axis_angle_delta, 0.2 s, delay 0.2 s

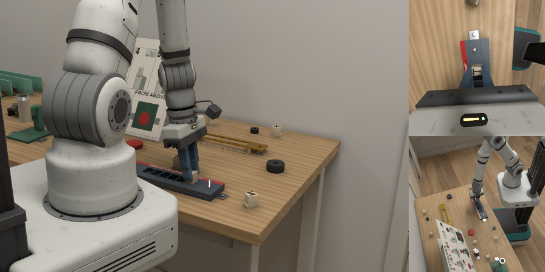R 374 91 44, 4 -17 -99, -97 -25 0, 21. Base. Camera -341 -649 513, 67 66 -35, 70 -71 2

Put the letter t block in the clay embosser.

position: 0.0 -0.1 -0.5; rotation: 0.09 1.00 0.00 0.5; gripper: 0.0
base: 0.0 0.0 0.0
